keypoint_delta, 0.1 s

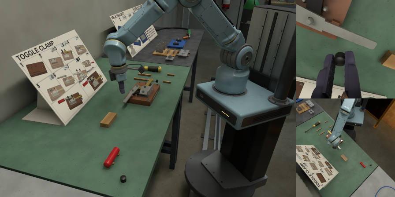R -107 441 860, 8 100 3, 32 0 -95, 16. Base. Camera 1363, 0 49 87, 100 -1 0

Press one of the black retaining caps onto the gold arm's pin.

R530491541501500486495500518 B500500500
